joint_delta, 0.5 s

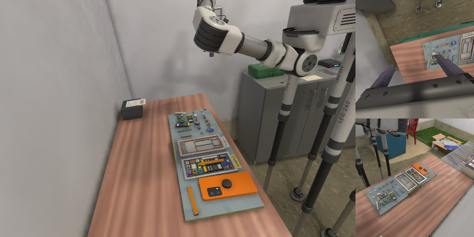R joints -9 110 68 111 63 102 71, 494 -321 318, 0 0 -100, 0 100 0, 110. Torso joints 687. Base. Camera 750 642 544, -5 -85 -53, -99 12 -11

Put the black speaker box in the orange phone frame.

R386470456559492524537500 B500500500
